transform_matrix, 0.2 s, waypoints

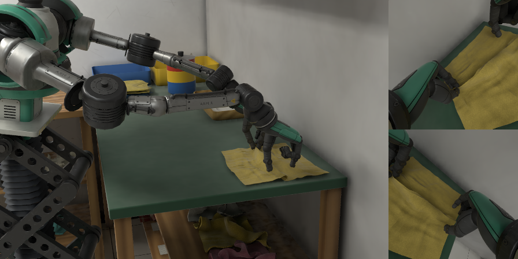R 706 -218 34, -2 4 -100, 94 34 -1, 32, tips 15 14 125, 15 79 126, 7 44 74, -10 40 66, -21 39 60. L 670 -38 24, 1 -4 -100, -100 -5 -1, 1, tips 15 -32 123, 20 -46 124, 4 -51 124, -13 -47 122, -28 -49 109. Base. Camera 497 -1432 533, -1 95 -31, 100 -1 -4
right matrix: -0.335 0.942 -0.023 0.706 0.941 0.335 0.043 -0.218 0.048 -0.007 -0.999 0.034; gripper: 0.032; thumb: 0.015 0.014 0.125; index: 0.015 0.079 0.126; middle: 0.007 0.044 0.074; ring: -0.010 0.040 0.066; little: -0.021 0.039 0.060
left matrix: 0.045 -0.999 0.009 0.670 -0.998 -0.045 -0.043 -0.038 0.044 -0.007 -0.999 0.024; gripper: 0.001; thumb: 0.015 -0.032 0.123; index: 0.020 -0.046 0.124; middle: 0.004 -0.051 0.124; ring: -0.013 -0.047 0.122; little: -0.028 -0.049 0.109
base: 0.000 0.000 0.000

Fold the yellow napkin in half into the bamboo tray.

right matrix: -0.335 0.942 -0.023 0.706 0.941 0.335 0.043 -0.218 0.048 -0.007 -0.999 0.028; gripper: 0.033
left matrix: 0.044 -0.999 0.018 0.669 -0.998 -0.045 -0.042 -0.038 0.042 -0.016 -0.999 0.023; thumb: 0.016 -0.040 0.121; index: 0.020 -0.042 0.123; middle: 0.004 -0.052 0.124; little: -0.028 -0.050 0.109
